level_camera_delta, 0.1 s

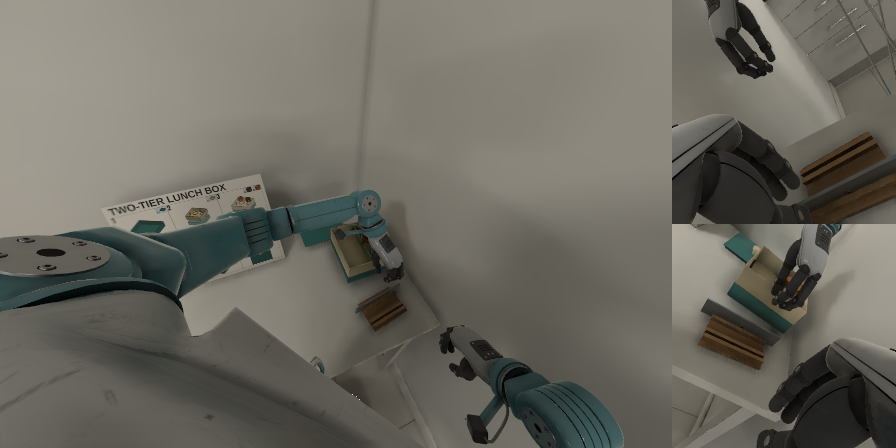R 245 547 106, 0 100 0, -9 0 100, 18, tips 15 30 124, 21 63 125, 4 63 125. L 135 572 321, 3 100 -2, -69 3 72, 16, tips 15 -31 125, 21 -62 125, 4 -62 126. Base. Head 32 48. Camera 1442, 0 75 67, 100 0 0

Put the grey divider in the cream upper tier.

R500500500500500500501t500499500i500501500m500500500 L505514484500520500501t500500499i500500500m500499499 B500500500 E499500
